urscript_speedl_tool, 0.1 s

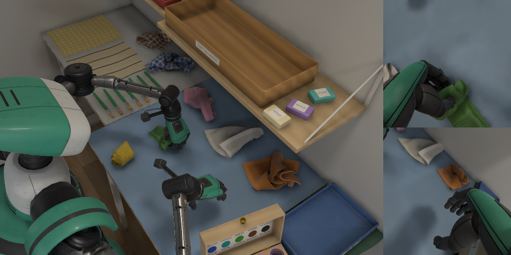R 45 963 572, 1 100 0, 75 -1 66, 60, tips 15 9 124, 21 84 125, 4 84 125, -13 85 121, -27 87 109. L -73 1058 871, -27 89 36, -55 -45 70, 13, tips 15 -33 123, 21 -62 125, 4 -61 125, -12 -57 122, -28 -59 110. Base. Camera 1092, 1 75 67, 100 -1 0

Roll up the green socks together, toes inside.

speedl(in_tool([0.000, 0.000, 0.000, 0.00, 0.00, 0.00]), a=5) # right
rq_move(96) # right
set_thumb([0.000, 0.000, 0.000]) # right
set_index([0.000, 0.000, 0.000]) # right
set_middle([0.000, 0.000, 0.000]) # right
set_ring([0.000, 0.000, 0.000]) # right
set_little([0.000, 0.000, 0.000]) # right
speedl(in_tool([-0.001, 0.016, -0.008, 0.62, 0.02, -0.06]), a=5) # left
rq_move(254) # left
set_thumb([0.000, 0.000, 0.000]) # left
set_index([0.000, 0.000, 0.000]) # left
set_middle([0.000, 0.000, 0.000]) # left
set_ring([0.000, 0.000, 0.000]) # left
set_little([0.000, 0.000, 0.000]) # left
set_base([0.000, 0.000, 0.00])
